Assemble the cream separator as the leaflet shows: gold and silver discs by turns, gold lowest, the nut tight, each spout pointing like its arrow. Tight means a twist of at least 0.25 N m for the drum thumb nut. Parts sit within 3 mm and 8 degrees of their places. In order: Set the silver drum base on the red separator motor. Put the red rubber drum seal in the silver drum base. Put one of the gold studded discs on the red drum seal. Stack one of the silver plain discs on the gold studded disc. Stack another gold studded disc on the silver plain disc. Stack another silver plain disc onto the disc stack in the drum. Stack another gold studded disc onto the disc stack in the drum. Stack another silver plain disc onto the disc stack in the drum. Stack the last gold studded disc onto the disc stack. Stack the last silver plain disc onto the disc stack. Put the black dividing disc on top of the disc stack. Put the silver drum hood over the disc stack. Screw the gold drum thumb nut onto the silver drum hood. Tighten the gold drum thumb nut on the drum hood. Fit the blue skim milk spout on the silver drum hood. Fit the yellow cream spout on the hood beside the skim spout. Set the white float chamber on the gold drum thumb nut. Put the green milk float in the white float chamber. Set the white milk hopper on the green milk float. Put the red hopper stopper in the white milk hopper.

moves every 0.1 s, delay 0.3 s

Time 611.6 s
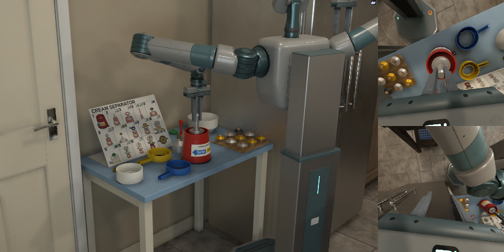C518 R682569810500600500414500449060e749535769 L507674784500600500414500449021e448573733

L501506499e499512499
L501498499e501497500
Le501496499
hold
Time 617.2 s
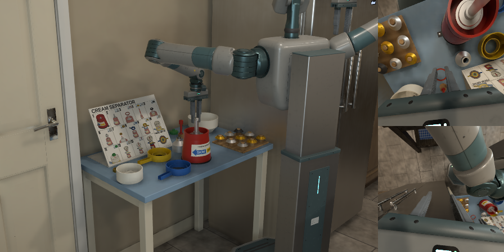C518 R683570810500600500414500449060e749535768 L506694833500600498417499444024e462588772

L499547533501504500500e526535528
L499539524
L499525512
L499512505
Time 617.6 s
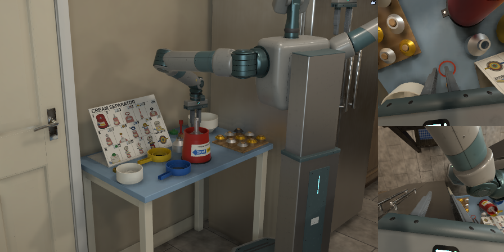C518 R683570810500600500414500449060e749535768 L506709846500600499415499447024e469597781

L499503500
hold
hold
hold
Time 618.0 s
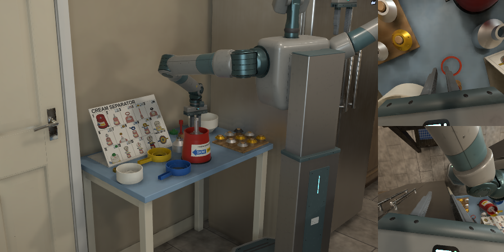C518 R683570810500600500414500449060e749535768 L506717851500600499414499449024e474605786

hold
hold
hold
L499499498
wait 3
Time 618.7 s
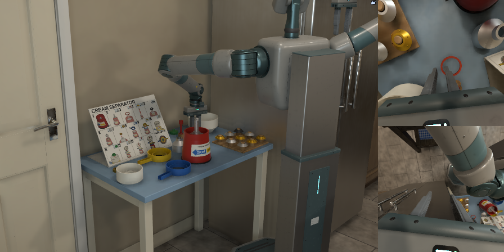C518 R683570810500600500414500449060e749535768 L506717851500600499414499449024e474605786

L500506499
L499513499
L499518498
L499516499
L500511498
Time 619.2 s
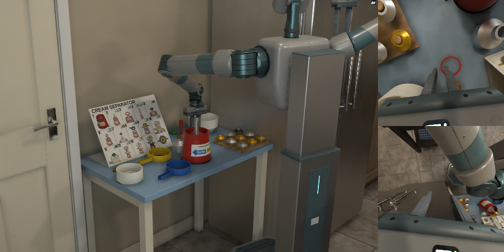C518 R683570810500600500414500449060e749535768 L506717851500600499414499449024e474605786

hold
hold
L499499499
hold
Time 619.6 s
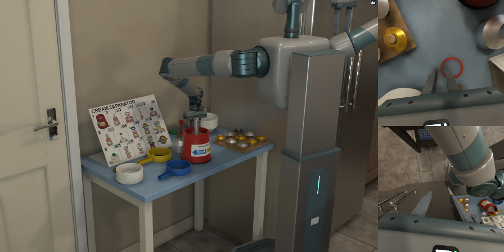C518 R683570810500600500414500449060e749535768 L506723851500600499414499449024e475609787

L499499499500501500475
hold
hold
hold
L500494499
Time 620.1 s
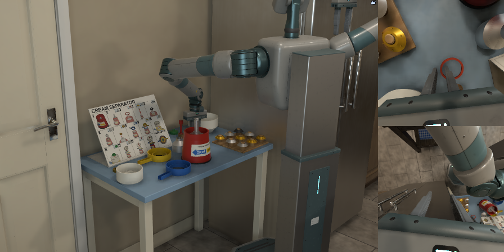C518 R683570810500600500414500449060e749535768 L505723851500600499414499449023e475609787

L500486499
L500473496
L501459490
L503449482
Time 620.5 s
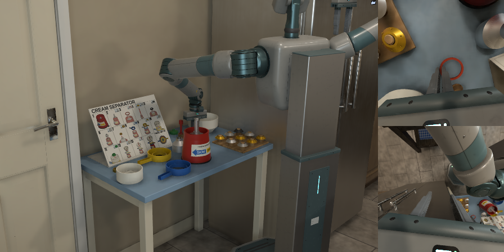C518 R683570810500600500414500449060e749535768 L505723850500600499414499450007e475609787

L503443474500500500500
L504442467e478458476
Re500499502 L505443462e479458474
L506445458e480460471
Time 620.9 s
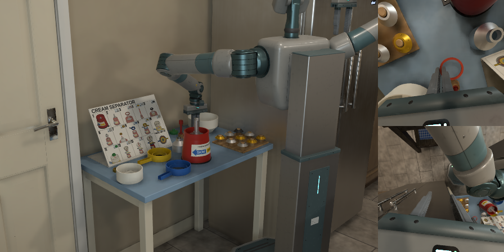C518 R683570810500600500414500449060e749535768 L506712848499600500414499449007e471601784

L506448455e482463470
L506450452
L506452450
L507454448
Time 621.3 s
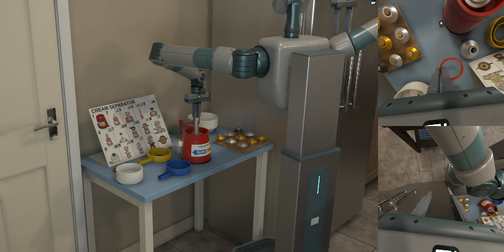C518 R683570810500600500414500449060e749535768 L507693837499600500414499449007e464587775

L507456447
L508459445
L508462442e488477459
L508470441e489481459
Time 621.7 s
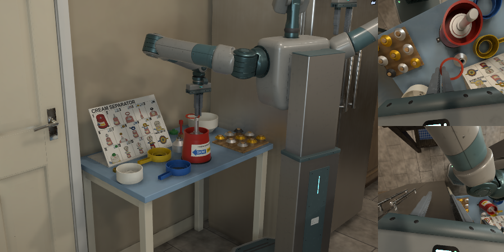C518 R683570810500600500414500449060e749535769 L509677821499600501414499450007e458576763

L508481441e489489460
L507498449e491500470
L505514462
L503520478
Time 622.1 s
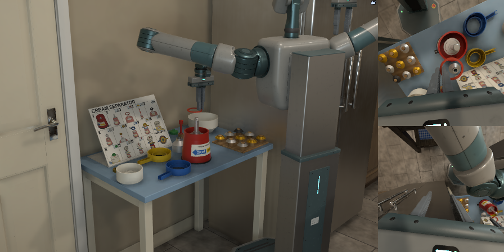C518 R683570810500600500414500449060e749535769 L512664803499600501414499450007e453569749

L502515489
hold
hold
hold
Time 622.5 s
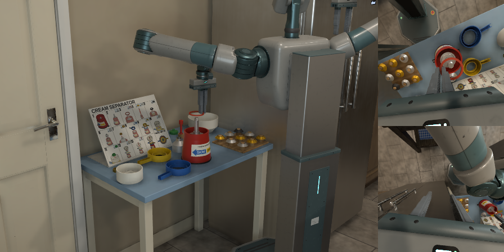C518 R683569809500600500414500449060e749535769 L514666789499600500414499450007e451570741

hold
L500510499
L500521500
L500534499
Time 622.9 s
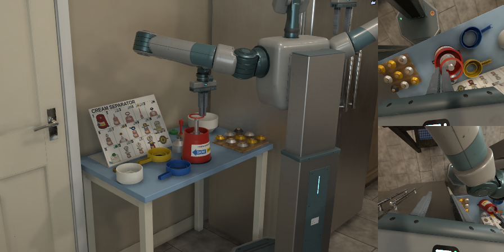C518 R683570810500600500414500449060e749535769 L514668788499600499414499450007e450572741

L500540500e501526512
L501541499e500527510
L501537498e500524508
L501530498e500522505
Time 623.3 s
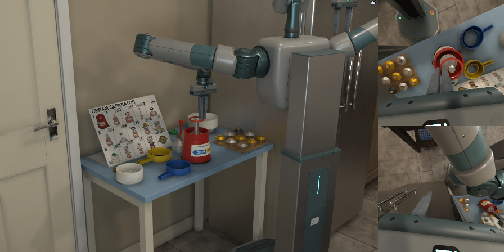C518 R683570810500600500414500449060e749535769 L514675788499600499414499449007e450578744

L500522499e501515505
L500513499
L500506499
hold
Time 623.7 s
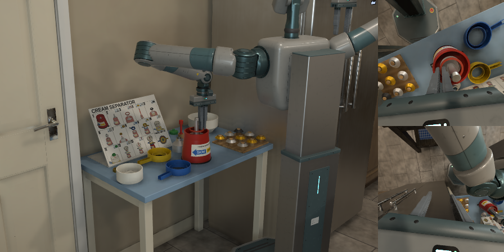C518 R683569810500600500414500449060e749535769 L514686788499600499414499449007e450584746

hold
hold
L501499500500500500510
L502499500500500500506
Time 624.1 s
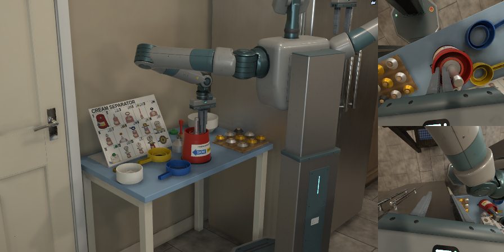C518 R683569810500600500414500449060e749535769 L514690788499600499414499450007e450586746

hold
hold
hold
L500497500
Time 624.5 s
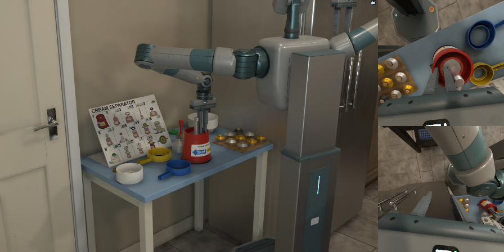C518 R683570810500600500414500449060e749535769 L514690788499600499414499450016e451586747

L500485500
L500470500
L500452499
L501440499500499500500e500459487
L502441501500496500500e503459491
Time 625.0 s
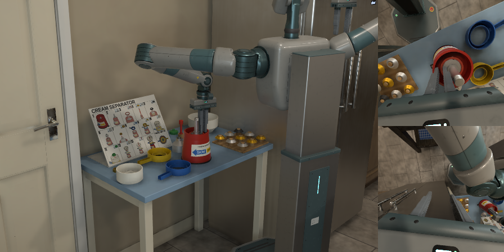C518 R682570810500600500414500449060e749535769 L514688789499600499414499450013e450584746

L505450506500492500500
L510470518500486500500
L516489531500481500540
L521510542499478500540
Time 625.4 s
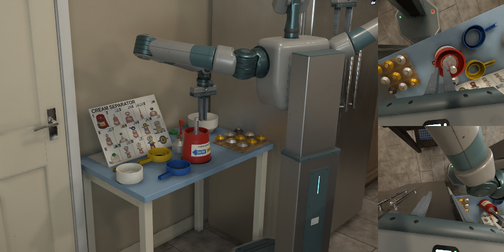C518 R683569809500600500414500449060e749535769 L514671789499600500414499448013e450574743

L525526548499478500540e522514562
L527537550500479500516e526522564
L527543550501481500500
L526546548501482500500
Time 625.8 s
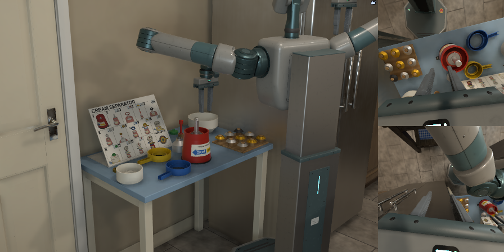C518 R682569809500600500414500449060e749535769 L519665797499600499426499433054e454570752

L525548547502483500500
L525550547502482500500
L524551546502482500500
L523551545501480500500e534541539
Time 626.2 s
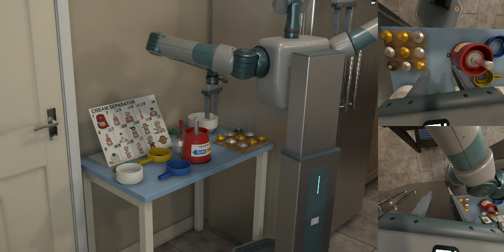C518 R683570810500600500414500449060e749535769 L527679815499600498443498418070e463578773

L522549542501479500500
L517540533501480500500
L512529523502483500500
L506516513502489500500
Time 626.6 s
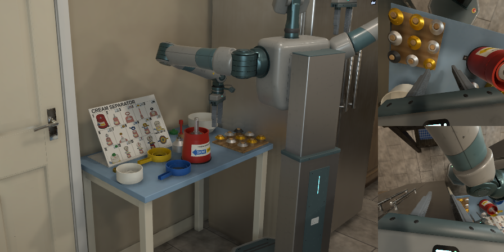C518 R683570810500600500414500449060e749535768 L536695830499600498462498407070e473592787

hold
hold
hold
hold
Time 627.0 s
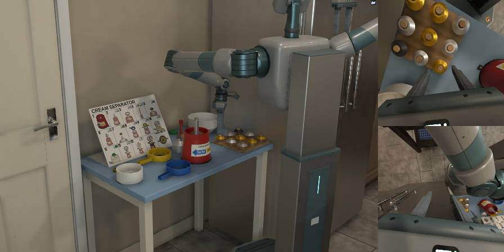C518 R683570810500600500414500449060e749535768 L541707840500600498482498402070e481601794

L499509499
L499519499
L499526498
L499524499
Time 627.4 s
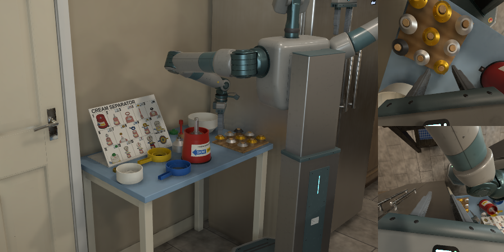C518 R683570810500600500414500449060e749535768 L541707840500600499483499401070e481602794

L499517499
L499508499
hold
L500500498501500500483
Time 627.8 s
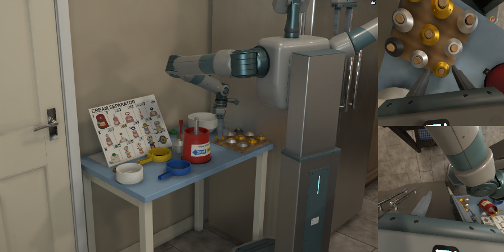C518 R683570810500600500414500449060e749535768 L541715840500600499483499401070e482607794

hold
hold
hold
L499498499
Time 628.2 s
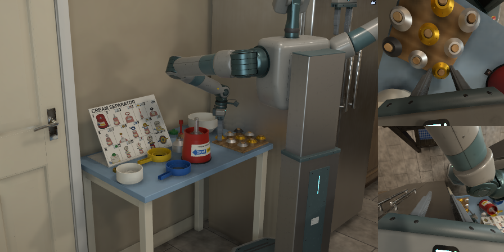C518 R683570810500600500414500449060e749535768 L541717840500600499483499401057e483608794

L499490499
L499479498
L496463492
L491451484e483464490
L485444474
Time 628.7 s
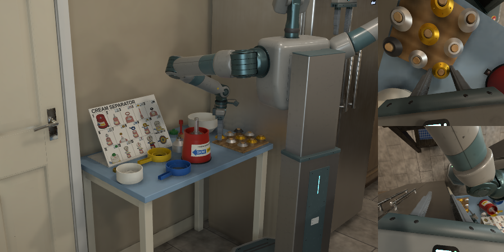C518 R683570810500600500414500449060e749535768 L540715840500600500483499401057e482608794

L479443465499500500500
L475445459
L473447455
L472449452
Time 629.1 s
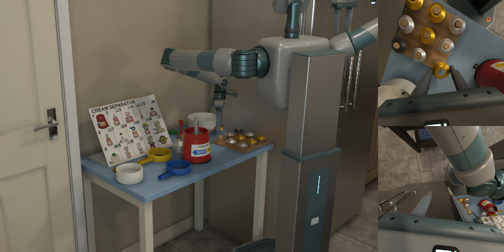C518 R683570810500600500414500449060e749535768 L537700835500600500483500401057e477598791

L471451450e469464450
L470454448e470466445
L469456446e472469440
L468460444e473474434
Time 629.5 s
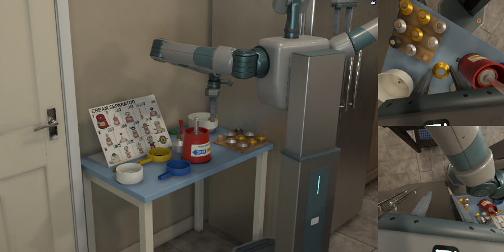C518 R683570810500600500414500449060e749535768 L528682821500600500483500401057e465585777

L467465443e475480429
L466474442e477489424
L467486444e481498426
L474504455
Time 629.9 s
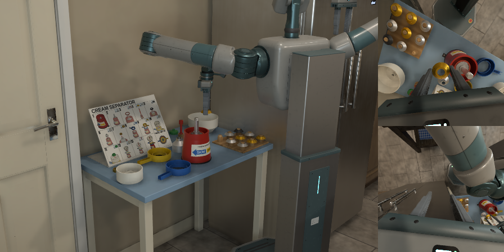C518 R683570810500600500414500449060e749535769 L517667801500600500483500401057e453572751

L483518469
L492520484
hold
L499504498
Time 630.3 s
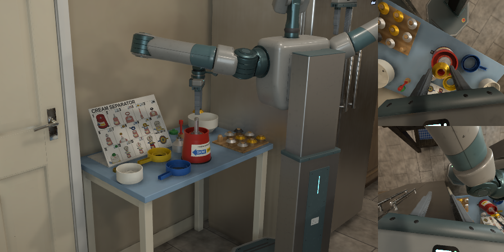C518 R682569809500600500414500449060e749535769 L508664786500600500483500401057e449572733

hold
hold
hold
L501506499
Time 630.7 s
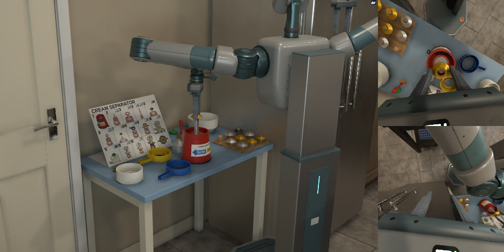C518 R682570810500600500414500449060e749535769 L506669784500600499483499401057e448576730

L501515500
L501524499
L500531499e500517508
L500537499e500520509
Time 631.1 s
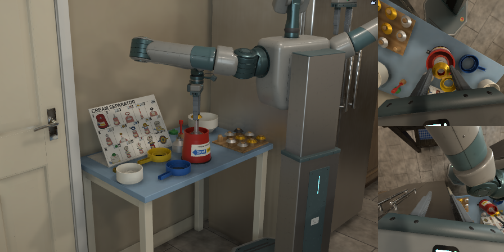C518 R682569809500600500414500449060e749535769 L507670784500600499483499401057e447576729

L501540499e500521510
L501536499
L501527499
L500516499
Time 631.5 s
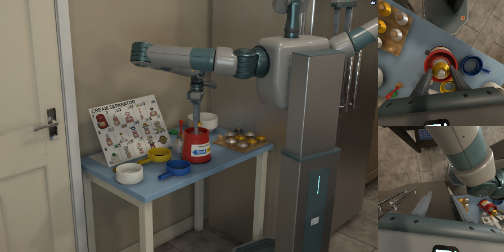C518 R682570810500600500414500449060e749535769 L506681784500600499483499401057e447582732

hold
hold
hold
hold
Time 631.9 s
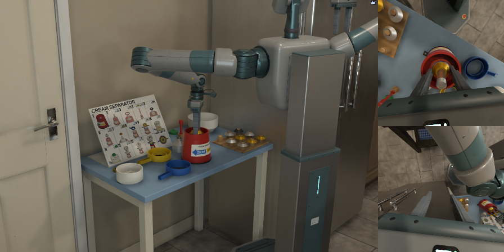C518 R682569810500600500414500449060e749535769 L507690784500600499483499401057e448588734

hold
L500499499500500500510
hold
hold
hold
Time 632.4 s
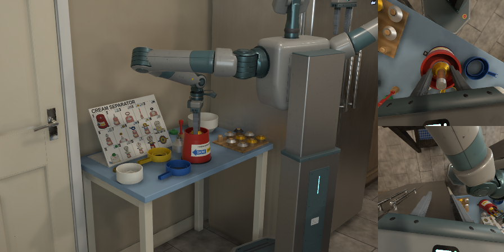C518 R683570810500600500414500449060e749535769 L507690784500600499483499401057e448588734

L501493499
L501481499
L501464500
L502449501
L507442505e503464500
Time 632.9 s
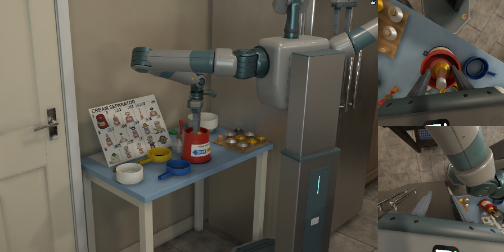C518 R682570810500600500414500449060e749535769 L507688784500600499483499401067e447587734

L514442511e506462512
L525455520500500500503e510467532
L535475529e516479554
L542498536e520493569
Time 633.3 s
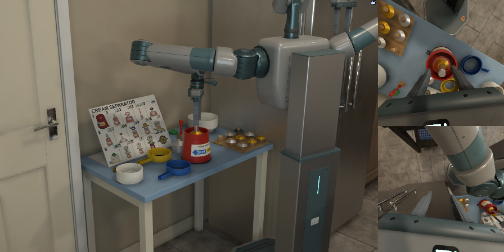C518 R682569809500600500414500449060e749535769 L508670785500600500483500401067e448577733

L545516539
L545529537
L543536535
L541541533e530530561
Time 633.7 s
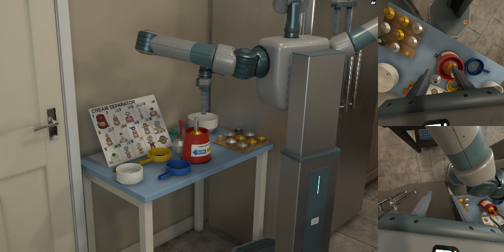C518 R682569810500600500414500449060e749535769 L519665795499600499483499401070e452571746

L539544533
L537546532
L536547531
L535548530
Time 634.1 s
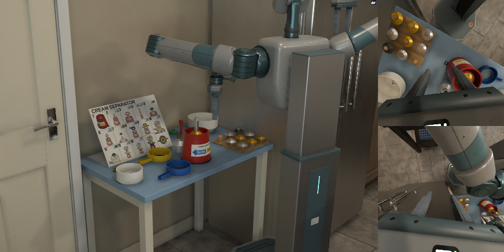C518 R683570810500600500414500449060e749535769 L533677807499600499484498401070e461579770

L535549529e535539537
L532546527
L527541523
L519530516
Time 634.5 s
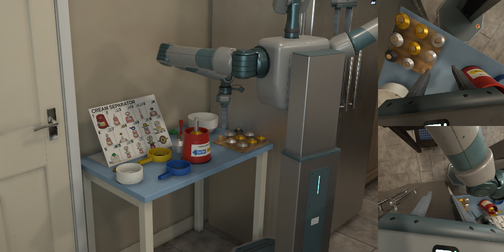C518 R683570810500600500414500449060e749535768 L545693818499600498483498401070e472591786

L510517508
hold
hold
hold
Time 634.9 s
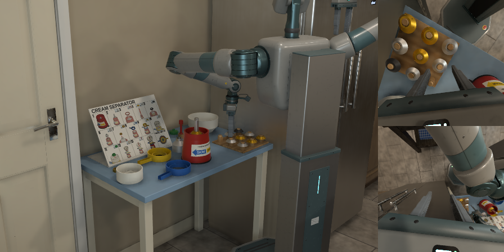C518 R683570810500600500414500449060e749535768 L554706825500600499484498401070e483602796

hold
L500510499
L499519500
L499526499
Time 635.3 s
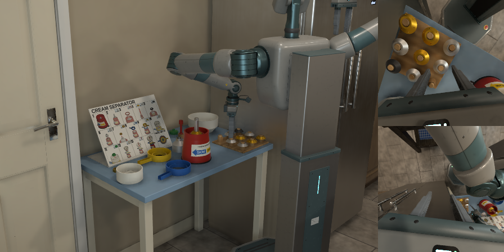C518 R683570810500600500414500449060e749535768 L555707826500600499483499401070e484604796

L499525499500500500500
L500517499
hold
hold
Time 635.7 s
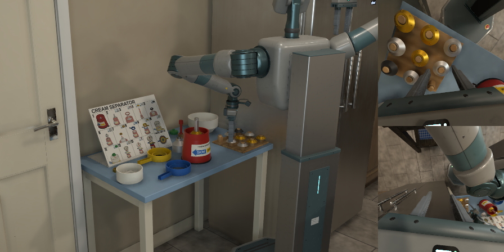C518 R683570810500600500414500449060e749535768 L554713826500600499483499401070e485608796

L500500499500500500483
hold
L499499499
hold
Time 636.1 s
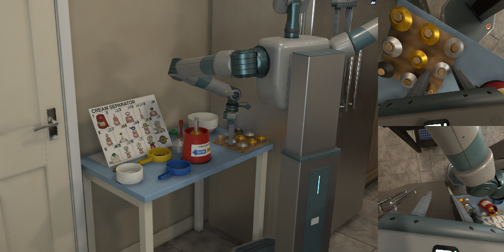C518 R683570810500600500414500449060e749535768 L555717826500600499483499401070e485611796

L499498499
L500490499
L499480498
L494465494e489472497
L486454487
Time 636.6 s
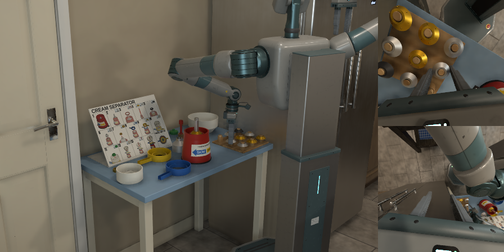C518 R683570810500600500414500449060e749535768 L554717826500600499483499401057e485611796

L477447479
L470445472
L465446468
L462447465
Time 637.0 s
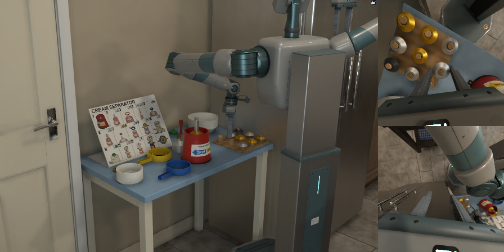C518 R683570810500600500414500449060e749535768 L551703823500600500483499401057e480600793

L460450464e463457453
L459452462
L458454461
L456456460
